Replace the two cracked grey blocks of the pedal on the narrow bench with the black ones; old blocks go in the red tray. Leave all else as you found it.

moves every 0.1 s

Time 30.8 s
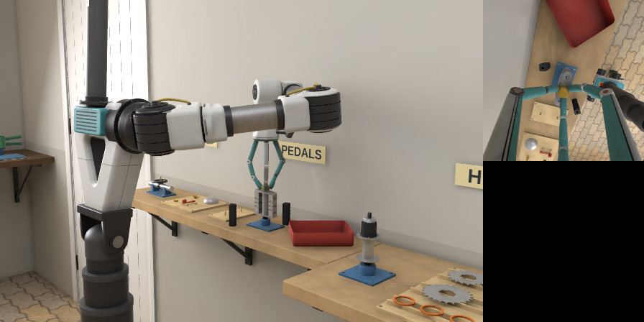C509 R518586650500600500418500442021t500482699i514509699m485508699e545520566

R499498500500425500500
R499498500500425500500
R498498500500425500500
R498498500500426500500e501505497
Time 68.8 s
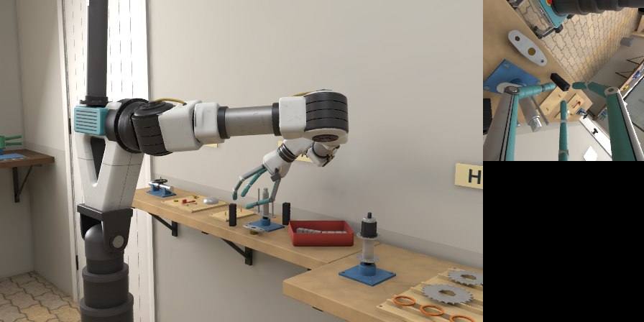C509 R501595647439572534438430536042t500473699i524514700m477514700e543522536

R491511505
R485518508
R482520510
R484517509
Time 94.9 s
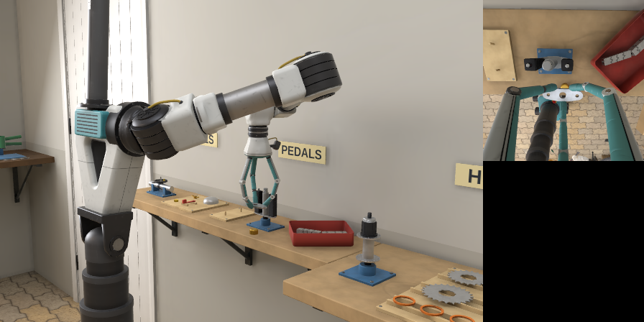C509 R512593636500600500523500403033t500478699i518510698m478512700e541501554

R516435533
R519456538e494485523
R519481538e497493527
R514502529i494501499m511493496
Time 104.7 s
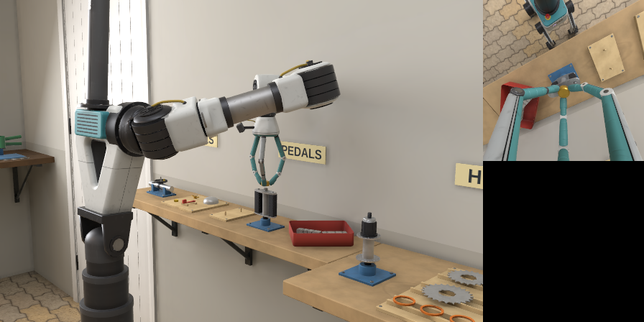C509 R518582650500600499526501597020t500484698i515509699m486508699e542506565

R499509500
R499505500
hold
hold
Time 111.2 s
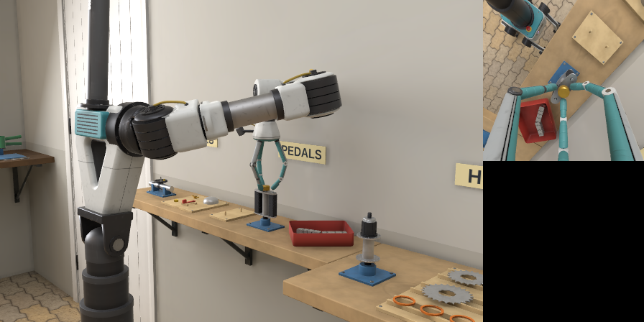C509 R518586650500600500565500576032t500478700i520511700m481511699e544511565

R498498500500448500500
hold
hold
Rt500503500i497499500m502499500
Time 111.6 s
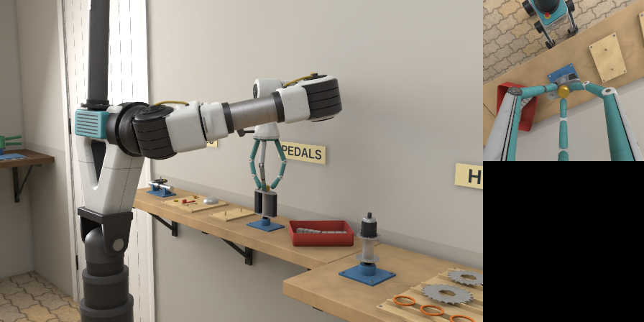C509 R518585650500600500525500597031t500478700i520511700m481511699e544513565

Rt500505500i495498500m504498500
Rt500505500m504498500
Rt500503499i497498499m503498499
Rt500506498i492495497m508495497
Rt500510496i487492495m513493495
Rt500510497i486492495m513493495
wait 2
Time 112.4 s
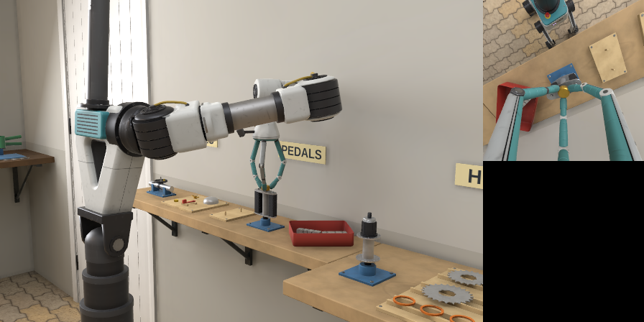C509 R518585650500600500525500597020t500484699i514509699m485508699e544514565

R499499500500523500500t500514496i482489493m518490494e499496498
R499499500500546500500t500515495i481489492m519489493
R499499500500565500500i480489492
R498499501500572500500i479490492e499494497
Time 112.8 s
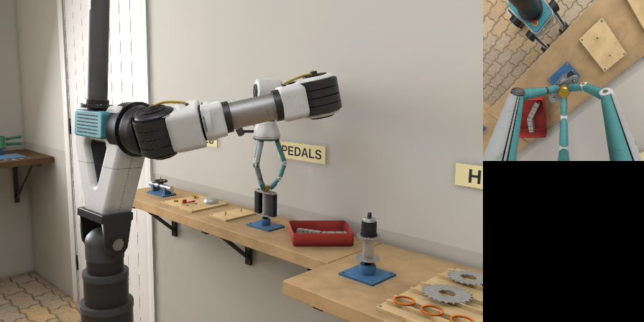C509 R518586650500600500559500581020t500484699i515508699m487509699e544512565

R498499501500574500500
R498499501500575500500
R499499500500575500500e498492497
R499499500500575500500
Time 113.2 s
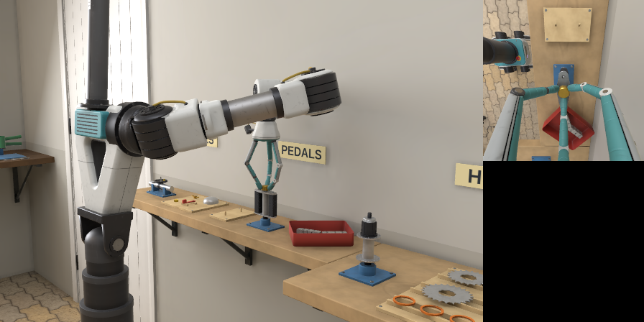C509 R518586650500600500598500522020t500484699i515508699m486509699e543510565

R499499500500575500500
R499499500500575500500i479491492m518488492e498492497
R499499500500575500500
R499499500500575499500
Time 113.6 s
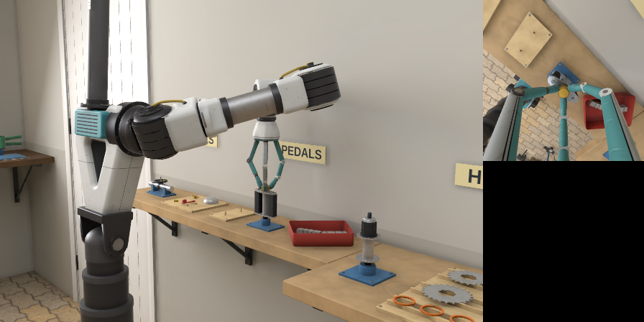C509 R518586650500600500575501434020t500484699i514508699m486508699e543507564

R499499500499575500500e497490499
R499499500499574500500
R499499500500575500500
R498499499500575499500e497490498
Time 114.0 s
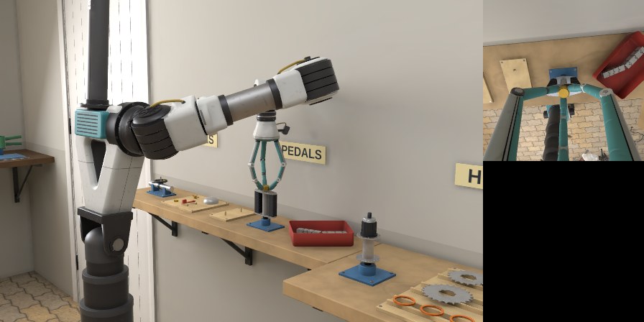C509 R518586650500600500503500400020t500484699i514509699m486508699e541503565

R498499499500575500500
R498499500500575500500
R498499500500575500500e496489499
R498498500500575500500
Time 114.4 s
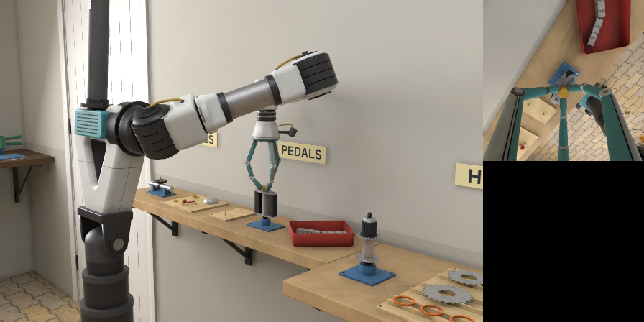C509 R518586650500600500428500431020t500484699i514508699m486508699e540500565

R498499500500574500500
R498499500500574500500e495487500
R498499500500575500500
R498499500500575500500
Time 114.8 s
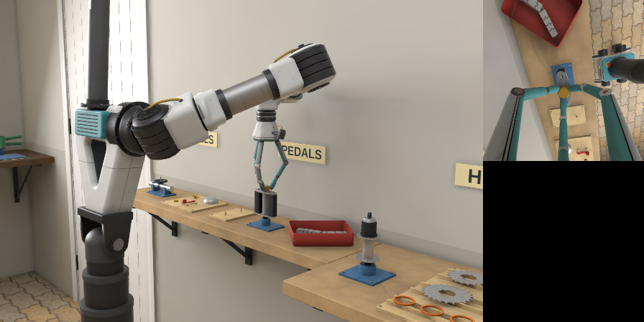C509 R518586650500600500400500507020t500484699i514508699m486508699e538495565

R498499500500575500500e494487500
R498499500500571500500t500511496i485492494m514491494
R498498500500552500500t500504499i495497498m505497498
Rt500499500i501500500m499500500
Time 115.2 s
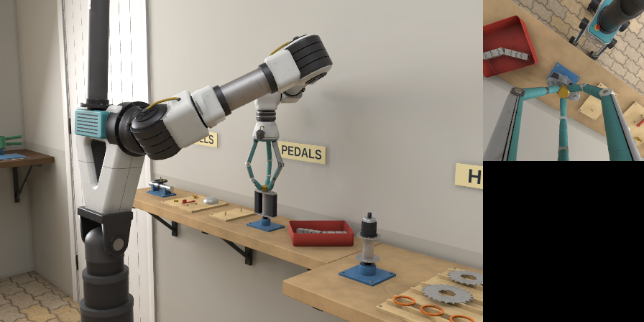C509 R518586650500600500429500570020t500484698i514508699m485508699e536491566

Rt500499500i501501500m499501500
R499499500500503500500t500499500i501502500m499501500
Rt500498500i501502500m498501500
Rt500498500i502501500
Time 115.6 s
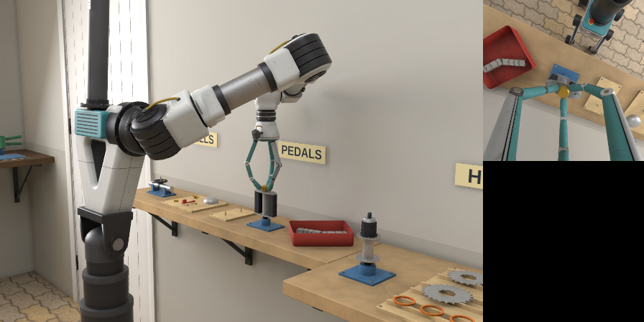C509 R518586650500600500441500581026t500481699i517510699m483510699e536490566

Ri502501500
R498499500500496500500t500498500m499501500
R498499500500477500500i501501500m499501500
R498499500500455500500
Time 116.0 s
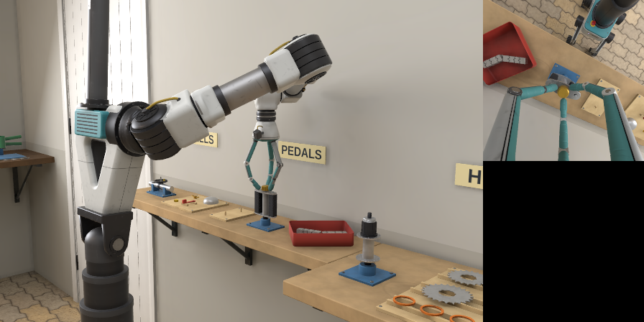C509 R518586650500600500432500573030t500479699i518511699m481511699e536491565

R499499500500437500500i501500500e506513498
R499499500500429500500
R499498500500426500500t500499500
R498499500500425499500
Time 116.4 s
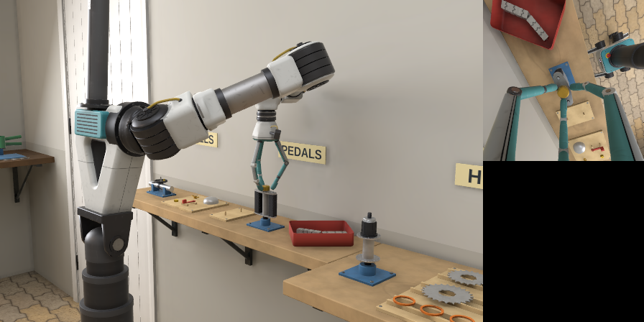C509 R518586650499600500401499515031t500478699i519511699m481511699e538495565

R499499500500425499500e506514497
R498499500500425500500
R498499500500425500500
R498499500500425500500e505513498
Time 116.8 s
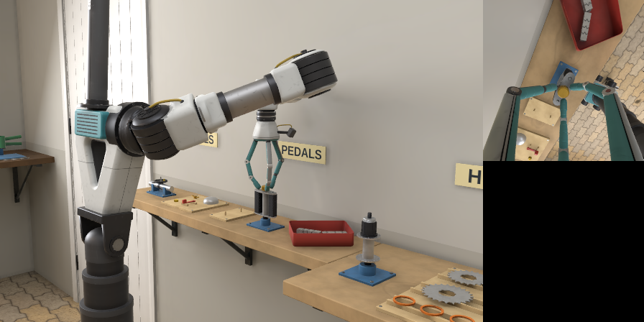C509 R518586650500600500429500429031t500477699i519511699m481511699e540499565

R499499500500425500500
R499499500500426500500
R498498500500426500500e504511497
R498499500500426500500
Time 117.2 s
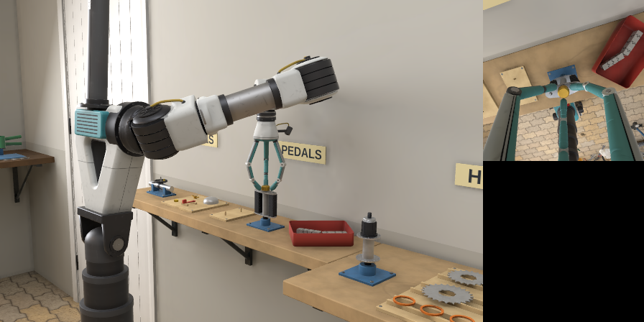C509 R518586650500600500504500400031t500477699i519511699m481511699e541503565

R499499500501425500500
R498499500501425500500e504512496
R499499500500425500500
R498498500500425500500
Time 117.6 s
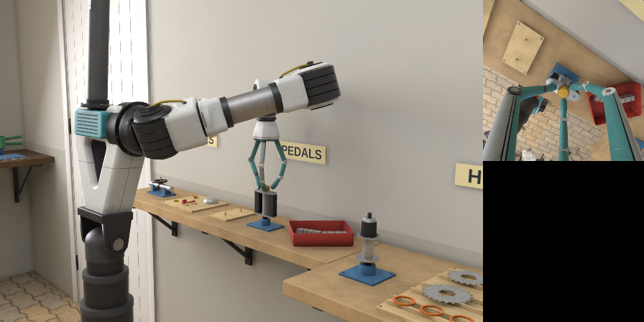C509 R518586650500600500577500436031t500477699i519511699m481511699e542506564

R498499500500425500500e503510498
R499499500500425500500
R499499499500425500500
R498499500500425500500e502508499
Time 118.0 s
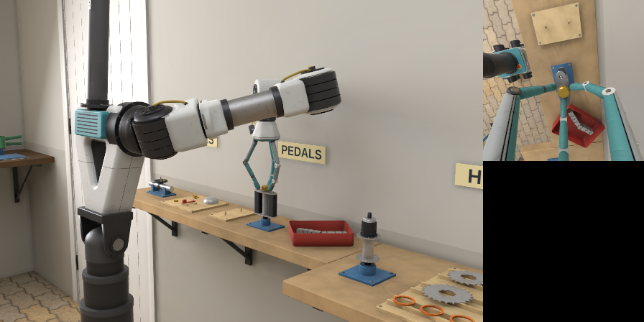C509 R518586650500600500599500514031t500477699i519511699m481511699e543509565

R498499500500426500500
R499499501500426500500
R499499500500425500500
R499499500500429500500e502509499
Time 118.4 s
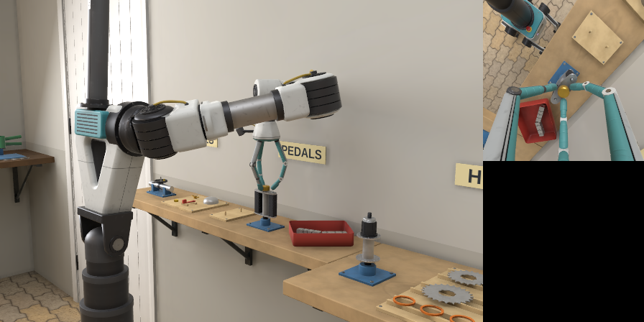C509 R518586650500600500556500583031t500477699i519511699m481511699e544512565

R498499500500448500500
hold
hold
R499499500500497500500t500501500i498499500m501499500
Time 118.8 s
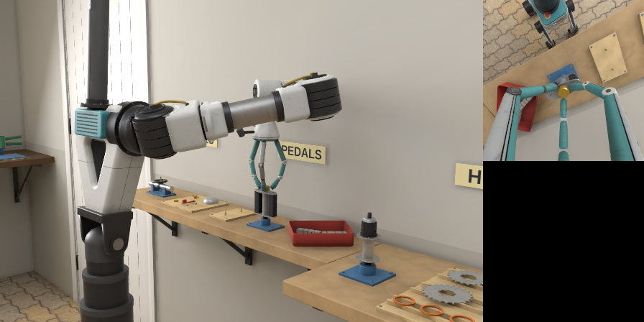C509 R518586650500600500525500597031t500477699i519511699m481511699e544513565

R499499500t500504500i496498500m503498500
hold
Rt500504500i497498500m503498500
Rt500501500
Rt500505498i492495497m507496497
Rt500509497i487493495m513493495
Rt500509497i486492495m513493495
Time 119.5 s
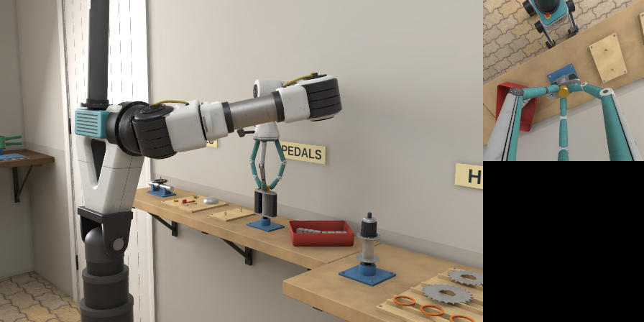C509 R518586650499600500524500597021t500483698i514509699m485508698e544513565

hold
Rt500509497m513493495
Ri486492495
Rm514492495
Rt500510497i486491494
Ri485490494m515492495
hold
R498498500500512500500t500511497i484490494m516492495
R498498500500534500500m516492494
R498499500500556500500i483490493e499495497
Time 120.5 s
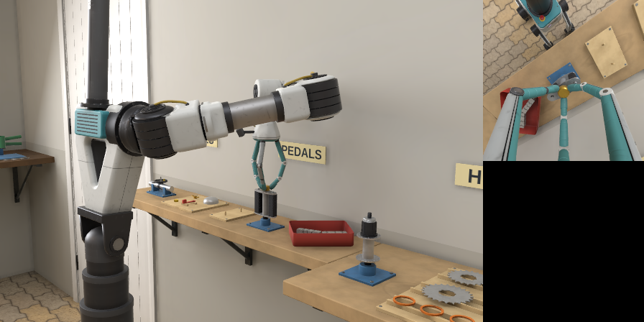C509 R518586650499600500543500590020t500484698i515507699m486509699e544513565

R498499500500568499500t500511496i482491493m516489493
R498498500500573499500t500512496i481491493
R498498500500574500500e498491497
R498498500500575500500i480491492m516488493
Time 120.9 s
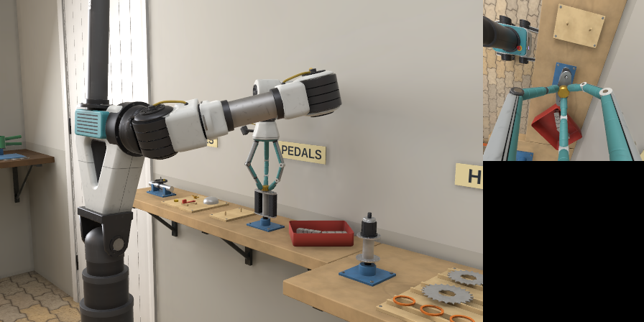C509 R518586650500600500595500532020t500484698i515507699m486509698e544511565

R498498500500575500500m517488493
R498499500500575500500
R499499500500575500500e498492497
R499498500500575500500
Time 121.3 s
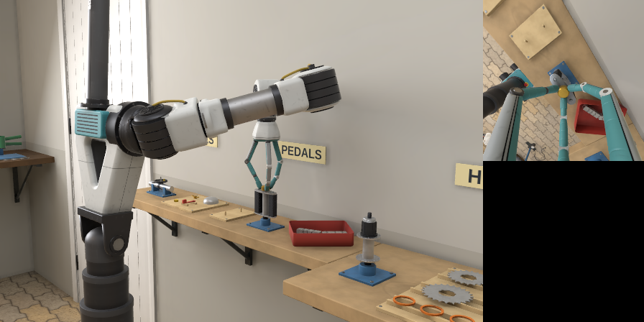C509 R518586650500600500592500461020t500484698i515508699m486508698e543508565

R498498500500575500500
R498498500500575499500
R498499500500575499500e497490499
R498499500500575500500
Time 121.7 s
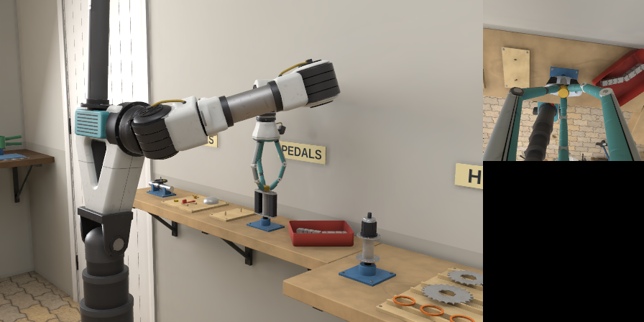C509 R518586650500600500533500406020t500483698i515508699m486508698e542505565

R499498500500575500500
R499498500500575500500e497491499
R499498500500575500500
R498498500500575500500e496489499
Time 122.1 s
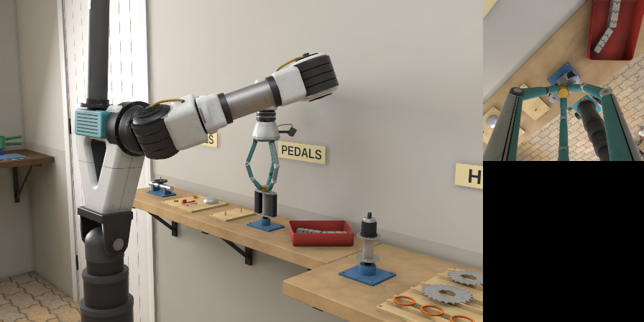C509 R518586650500600500443500418020t500484698i514508698m486508698e541501565

R498499500500575500500
R499498500500574500500e495487500
R499498500500574500500
R499498500500575500500
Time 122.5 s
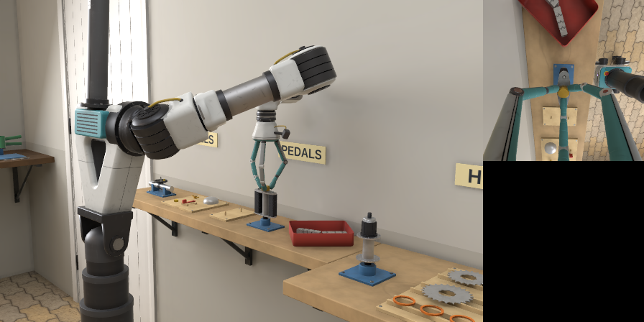C509 R518586650500600500401500486020t500484698i514508698m486508698e539497565

R499499500500575500500e494487501
R499498500499575500500
R498498500499575500500i480492493m516487493
R499498500500563500500t500506498i490496497m508494497
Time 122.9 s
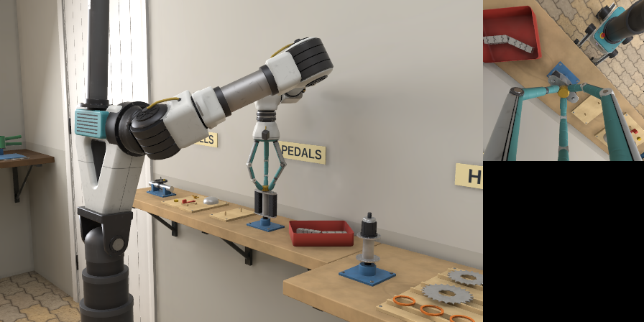C509 R518586650500600500423500564020t500483698i514508699m486508698e537493566

R498499500500540500500t500501500i500499500m500501500
R498498500500519500500t500499500i501500500m500501500
Rt500499500i501501500m499501500
R499499500t500498500i501501500m499500500
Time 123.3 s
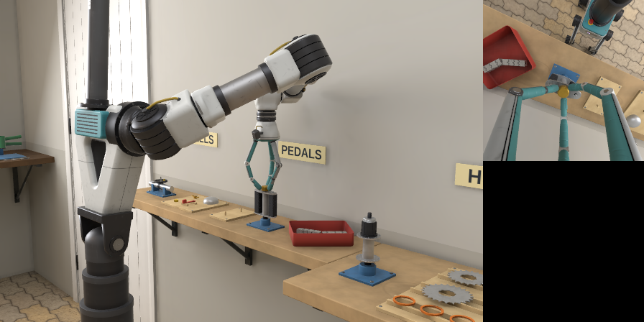C509 R518586650500600500441500581024t500481698i516509699m484510699e536491566

Rm499500500
R499499499500487500500
R498499500500465500500i502501500m498501500
R498499500500444500500t500499500i502502500m497501500e505510497
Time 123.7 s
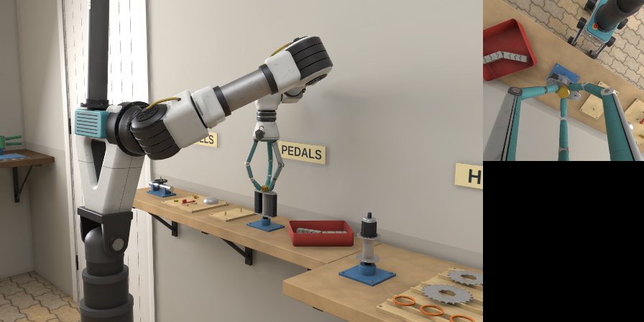C509 R518586650499600500427500568027t500480698i518509699m483510699e537492565

R498499500501432500500
R498499500500427500500t500498501
R498499500500426500500
R499499500500425499500e506514498
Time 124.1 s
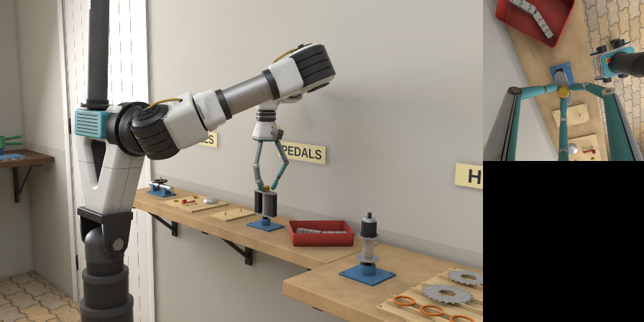C509 R518586650500600499400499494031t500478699i519511699m481511699e539496565

R499499500500425499500
R499498500501425500500
R498499500500426500500e505513498
R499499500500426500500
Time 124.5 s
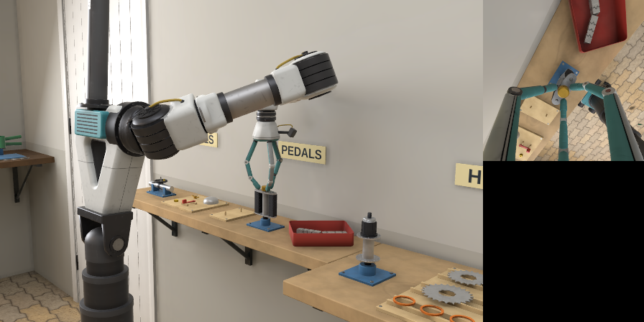C509 R518586650500600500437500423031t500478699i519511699m481511699e540500565

R499499500500425500500
R498498500500425500500e504511497
R498499500500425500500
R499499500500425500500
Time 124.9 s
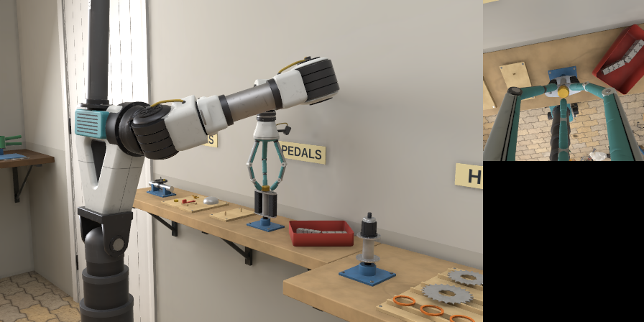C509 R518586650500600500515500401031t500478699i519511699m481511699e542503565

R498499500500425500500
R498499500500425500500e504511496
R498499500501426500500
R498499500500426500500
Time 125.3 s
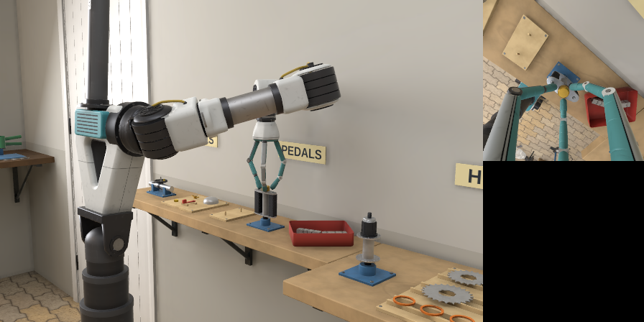C509 R518586650500600500583500444031t500478699i519511699m481511699e543507565

R499499500500426500500e503509497
R499499500500425500500
R499499500500425500500
R498499500500425500500e502508499
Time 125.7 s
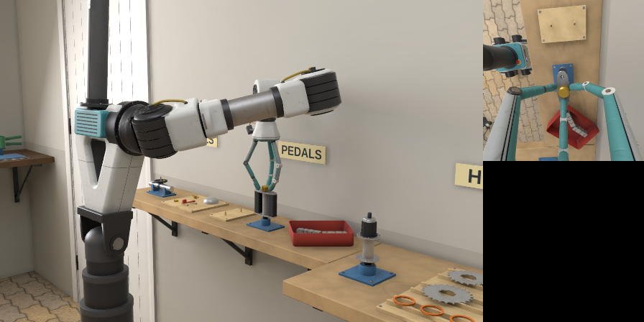C509 R518586650500600500597500524031t500478699i519511699m481511699e543510565

R499499500500425500500
R499498500500425500500
R498499500500425500500
R498499500500438500500e502508498
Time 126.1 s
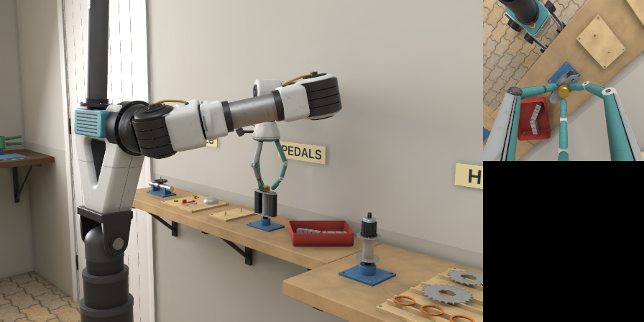C509 R518586650500600500548500588031t500478699i519511699m481511699e544513565

R499499500500460500500
hold
hold
R498499500t500505500i496498500m503498500
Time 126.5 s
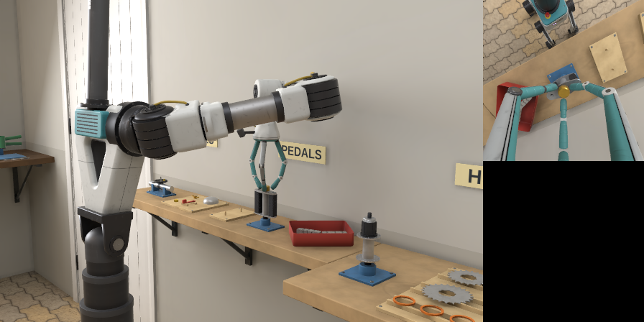C509 R518586650500600500524500597031t500478699i519511699m481511699e544513565

hold
Rt500504500m503498500
hold
Rt500506498i493496498m507496498
Rt500510497i488493496m512494496
Rt500511496i486492495m513493495
hold
Ri487491495
